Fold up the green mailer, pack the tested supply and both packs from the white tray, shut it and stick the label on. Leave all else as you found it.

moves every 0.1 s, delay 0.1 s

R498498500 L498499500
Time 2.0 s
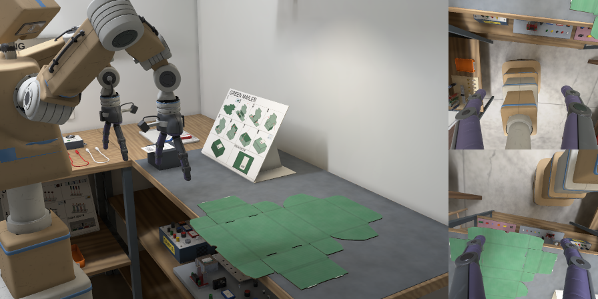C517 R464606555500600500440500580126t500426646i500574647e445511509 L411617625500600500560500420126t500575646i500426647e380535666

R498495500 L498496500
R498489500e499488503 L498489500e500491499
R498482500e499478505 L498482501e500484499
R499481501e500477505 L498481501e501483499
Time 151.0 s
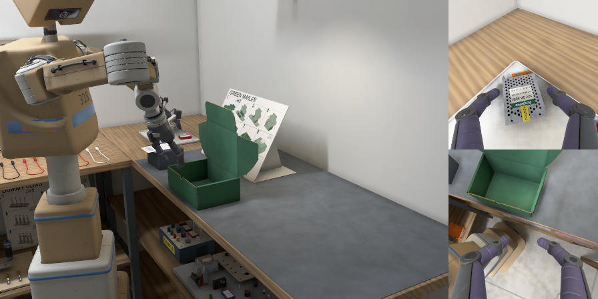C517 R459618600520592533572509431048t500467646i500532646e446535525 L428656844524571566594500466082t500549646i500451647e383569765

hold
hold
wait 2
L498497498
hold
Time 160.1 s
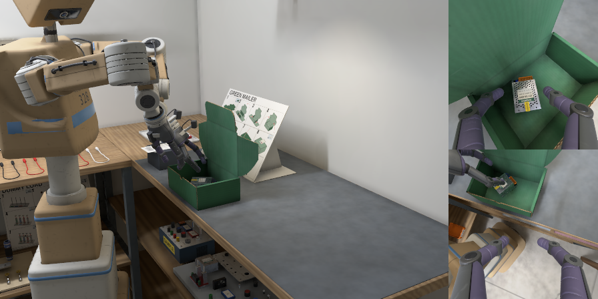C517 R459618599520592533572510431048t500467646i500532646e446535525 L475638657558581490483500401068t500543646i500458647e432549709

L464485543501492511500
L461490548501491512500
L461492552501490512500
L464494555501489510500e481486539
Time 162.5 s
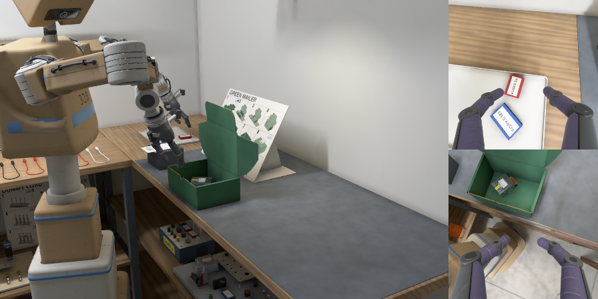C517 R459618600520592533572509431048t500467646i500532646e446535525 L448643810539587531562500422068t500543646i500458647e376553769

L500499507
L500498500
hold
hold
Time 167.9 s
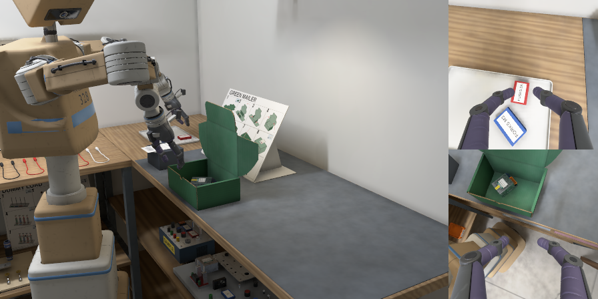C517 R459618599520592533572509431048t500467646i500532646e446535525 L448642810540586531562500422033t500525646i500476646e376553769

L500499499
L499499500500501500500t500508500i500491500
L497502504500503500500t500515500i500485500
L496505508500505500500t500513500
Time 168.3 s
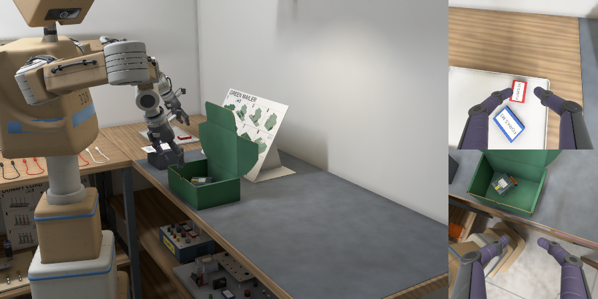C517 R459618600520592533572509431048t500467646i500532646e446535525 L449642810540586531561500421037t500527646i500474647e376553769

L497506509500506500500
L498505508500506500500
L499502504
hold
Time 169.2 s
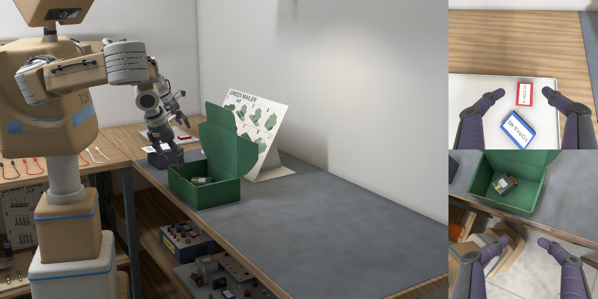C517 R459618600520592533572509431048t500467646i500532646e446535525 L448645814542587527554500416063t500540646i500460647e378555768

L498519496
L498523496
L499521497501499500500
L499516498
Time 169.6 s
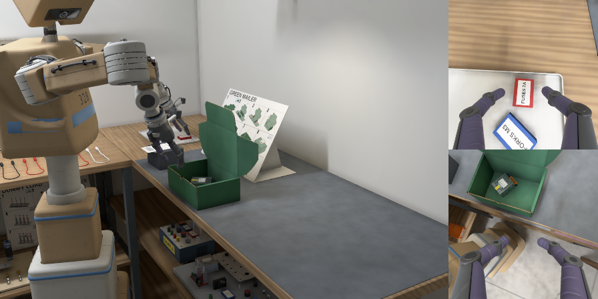C517 R459618600520592533572509431048t500467646i500532646e446535525 L447656813541587527555500417063t500540646i500460647e382561767

L499509499
L499505499
hold
hold
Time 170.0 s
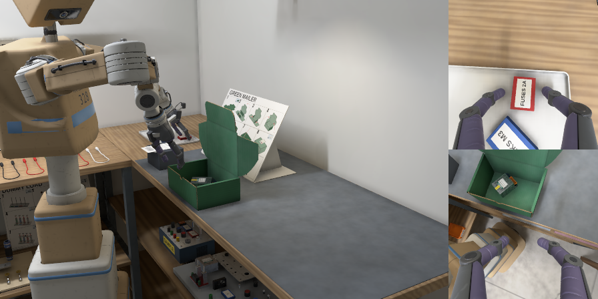C517 R459618599520592533572509431048t500467646i500532646e446535525 L447659813541587528556500417063t500540646i500461646e383563766

hold
Lt500488500i500512500
L498499498
Lt500488500i500512500
L498499499t500497500i500504500
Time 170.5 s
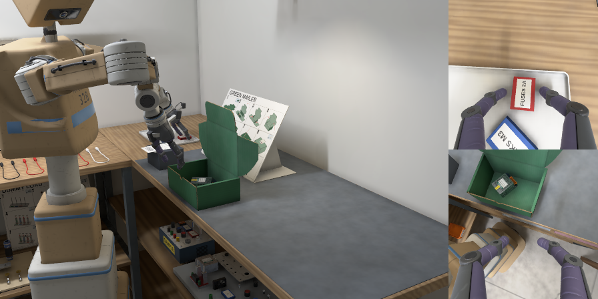C517 R459618600520592533572509431048t500467646i500532646e446535525 L447659813542586528556500417050t500533646i500466646e383563766

Lt500488497i500516496
Lt500477492i500531488
Lt500470488i500541481
L499498499500500500500i500538482
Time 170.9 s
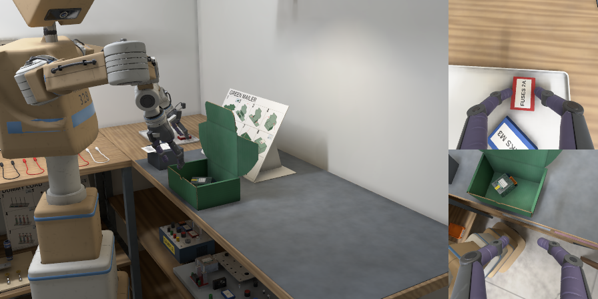C517 R459618600520592533572509431048t500467646i500532646e446535525 L447659813542587528556500417035t500526645i500475645e383563766

Lt500472488i500539481
Lt500474490i500535484
L499494498t500480493i500527490
L499488498t500487497i500518495
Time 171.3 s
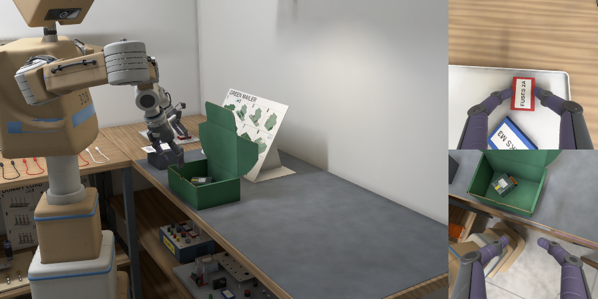C517 R459618600520592533572509431048t500467646i500532646e446535525 L447659813542587528556500417034t500525645i500475645e383563766

L499479499
L499472498
L499467495500501500500t500485495i500521493
L499467489500502500500t500482494i500525491
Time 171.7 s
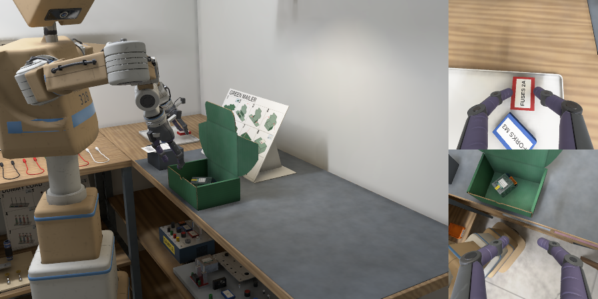C517 R459618600520592533572509431048t500467646i500532646e446535525 L447650813542586528556500417035t500526646i500475646e377556768

L499471476500505500500t500480493i500529489
L500478462500507500500t500477491i500533486
L500484446499510500500t500474489i500536483
L500489436499513501500t500472488i500539481
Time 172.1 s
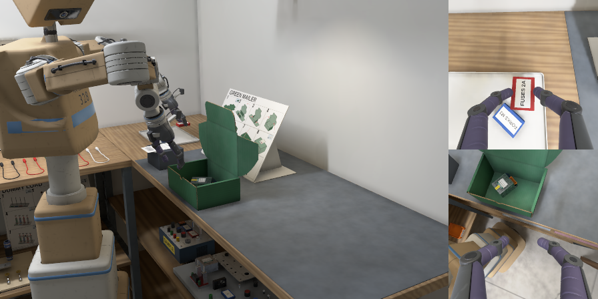C517 R459618600520592533572509431048t500467646i500532646e446535525 L447640804544586526550500414034t500525646i500475646e370552770

L500491432500514500500
L501491430500514500500
L501492432499513500500
L500492431499514501500e516494499
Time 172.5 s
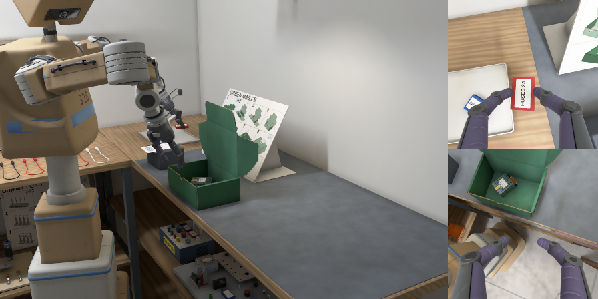C517 R459618599520592533572509431048t500467646i500532646e446535525 L448636775548586517532501405033t500525645i500475646e365552771

L499492430499515502500e523492497
L499492431500517503500e531491495
L498494433501520506500
L497494433501523508500
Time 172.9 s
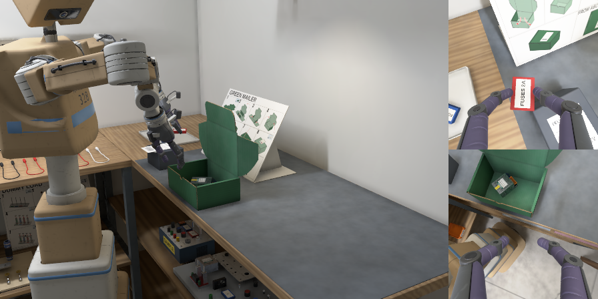C517 R459618600520592533572509431048t500467646i500532646e446535525 L449633745548587506510501401033t500525645i500475646e374549769

L496494432501524509500
L496494431501524509500
L496494433502524509500e554485467
L498494434502524508500e553485459
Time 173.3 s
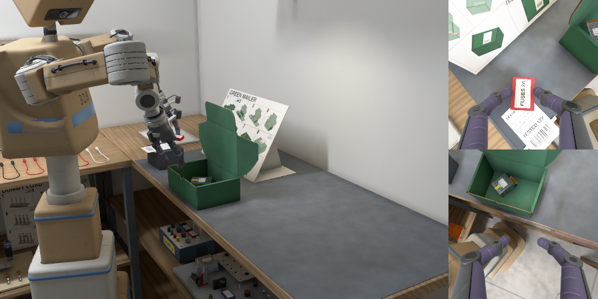C517 R459618599520592533572509431048t500467646i500532646e446535526 L448631712535593492471503404033t500525645i500475646e401542758

L504495435500521506500e546490458
L512497438499516504500t500476490i500535484
L521499440498511500500t500479492i500532487
L529500442496507497500t500477491i500533486
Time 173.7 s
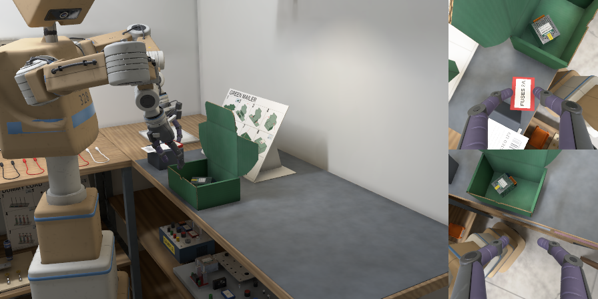C517 R459618599520592533572509431048t500467646i500532646e446535526 L451630688525596485447501415034t500525645i500475646e416539744

L534501446495505495500t500474489i500538482
L536502447495504493500t500472488i500540481
L538502445494503492500
L537502447495502493500t500473488i500539481
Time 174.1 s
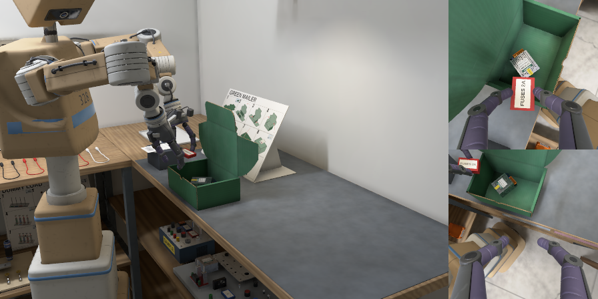C517 R459618599520592533572509431048t500467646i500532646e446535526 L466631663529593478439500421033t500525645i500475646e428543725

L536504450495502493500
L533507455495502493500
L526514466496502494500
L517522478497501496500
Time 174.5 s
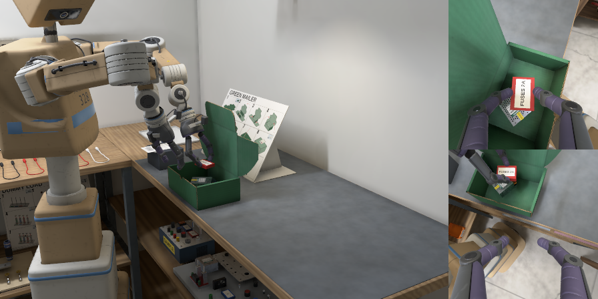C517 R459618599520592533572510431048t500467646i500532646e446535525 L482634641535589470436499423033t500525645i500475646e433550706

L509531491498500497500
L503535500
L501534503
L500530504
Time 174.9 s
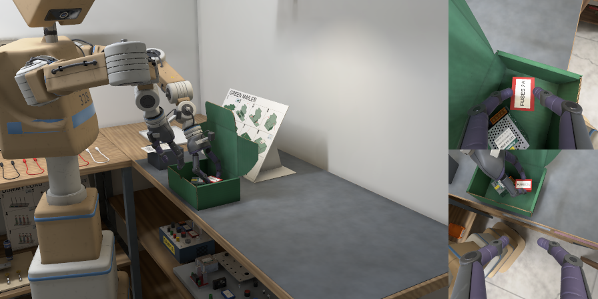C517 R459618599520592533572510431048t500467646i500532646e446535526 L487648633537587467435499424033t500525645i500475646e432562696

L499523503
L499515502
L499508502t500475490i500537483
L499504502t500481493i500528489
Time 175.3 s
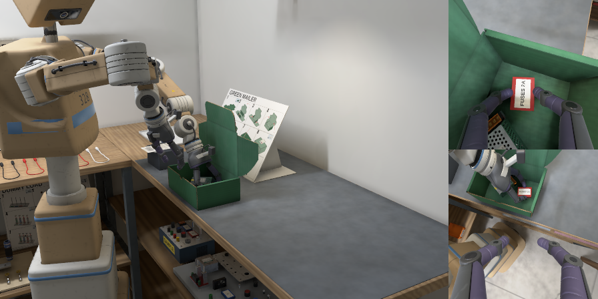C517 R459618599520592533572510431048t500467646i500532646e446535526 L487657634538587468435500424033t500525645i500475646e431567695

Lt500488496i500519494
L499499502t500488497
hold
hold
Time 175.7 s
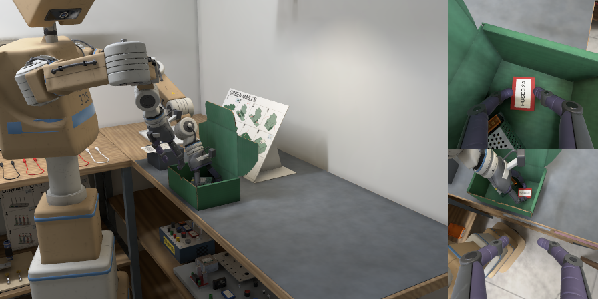C517 R459618599520592533572510431048t500467646i500532646e446535526 L487659634538587468435500424035t500526646i500475646e431568695

hold
hold
L498499502
L498499503
hold
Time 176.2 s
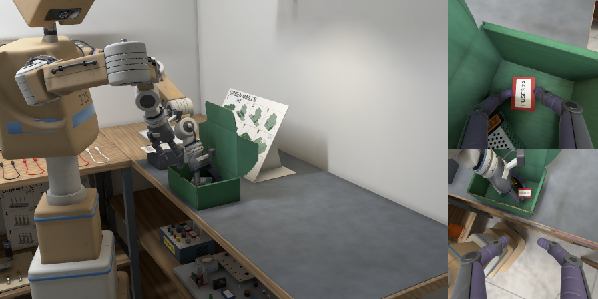C517 R459618599520592533572510431048t500467646i500532646e446535526 L487659635538587468435500424035t500526646i500475646e431568695

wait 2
Lt500493498i500510498
Lt500499500i500501500
Lt500502500i500498500
Lt500504500i500496500
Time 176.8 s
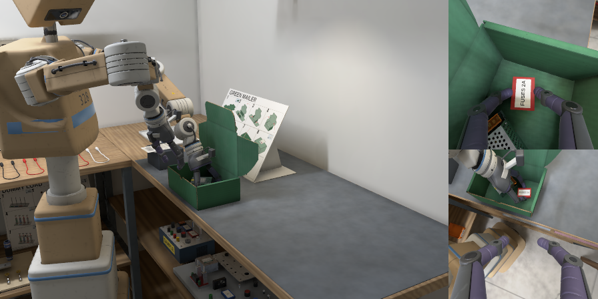C517 R459618599520592533572510431048t500467646i500532646e446535526 L487659635538587468436500424037t500526646i500473646e431568695

Lt500510500i500491500
Lt500512500i500490500
Lt500511500i500491500
Lt500505500i500493500
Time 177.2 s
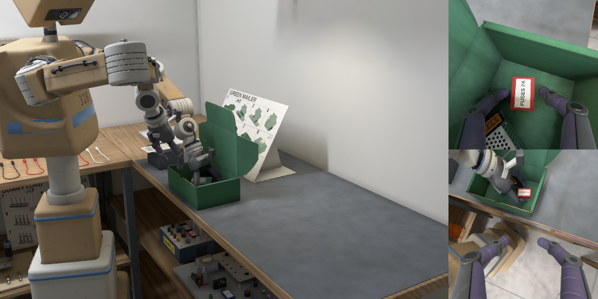C517 R459618599520592533572510431048t500467646i500532646e446535526 L487659635538587468435500424055t500537646i500466646e431568695

Lt500499500i500495500
hold
Li500497501
Li500500501
L499496501t500494499i500510499
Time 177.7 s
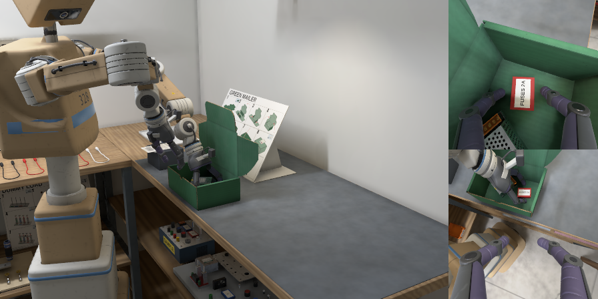C517 R459618599520592533572510431048t500467646i500532646e446535526 L487659635538587468435500424061t500538646i500461646e431568695

L499491501t500487498i500520497
L498482501t500501500i500501500
L498472501t500505501
L497463502
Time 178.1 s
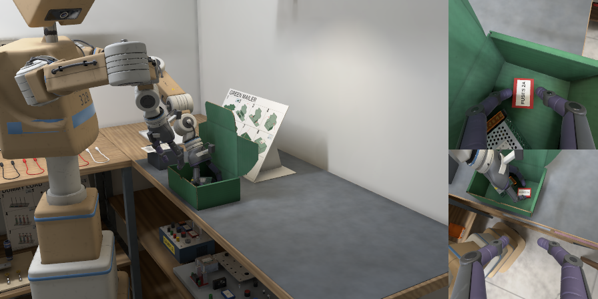C517 R459618599520592533572510431048t500467646i500532646e446535526 L487652635538586468436500424050t500534646i500468646e432564697

L496458505500499501500
L491461512501497502500
L482470523502494503500
L474478535502491505500
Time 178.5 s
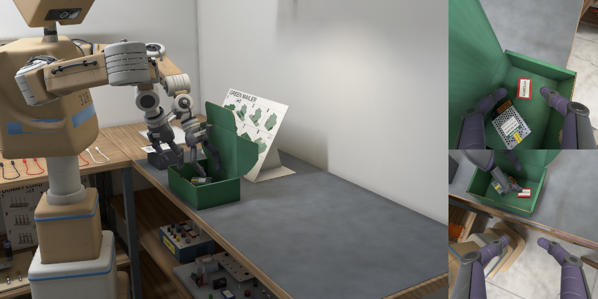C517 R459618599520592534572510431048t500467646i500532646e446535525 L483636640538588471439500421057t500537646i500463647e433552705

L467486546503488506500
L462492553504486507500
L461494553504485508500
L460494555504485508500
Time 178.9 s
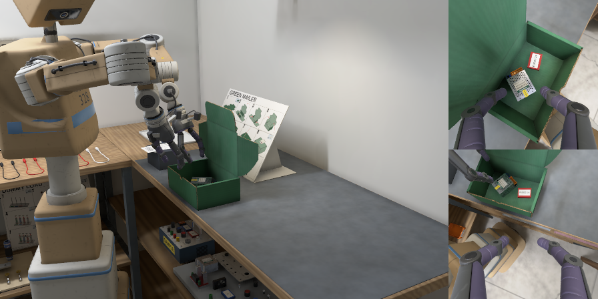C517 R459618599520592533572510431048t500467646i500532646e446535525 L470632658536591480454499411057t500537646i500463647e430547718

L460495556504485508500e485487534
L462496556503485507500e482489535
L465497557503484505500e479493536
L471498560503483502500e474497539
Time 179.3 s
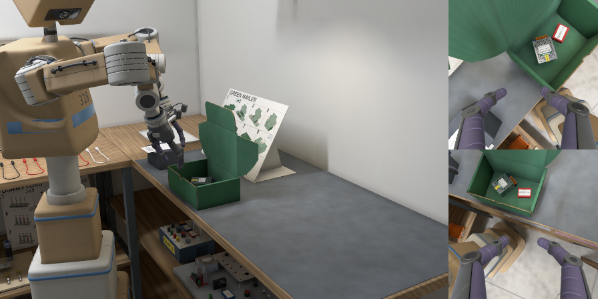C517 R459618599520592533572510431048t500467646i500532646e446535525 L453630682531595491474499403057t500537646i500463647e423542734

L478501564502482499500e467500542
L484502566502481496500
L488504567502480493500
L490504567501479491500
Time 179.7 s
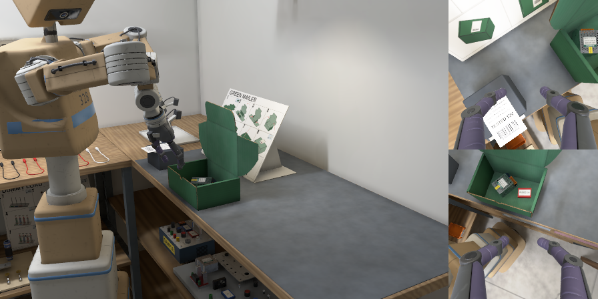C517 R459618599520592533572510431048t500467646i500532646e446535525 L445631709535594502501501400057t500537646i500463647e409542752

L491505567501479491500
L491505566502480492500
L491505566502479493500
L490507564501478495500
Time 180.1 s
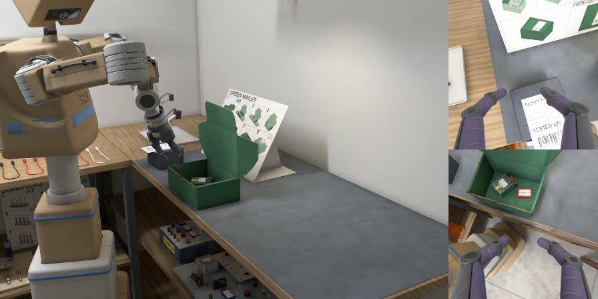C517 R459618600520592533572510431048t500467646i500532646e446535525 L441634739544589516532501405057t500537646i500463647e383549767

L489508563501477497500
L489509564501475499500
L489509563501475499500
L488509563501475500500e496499501
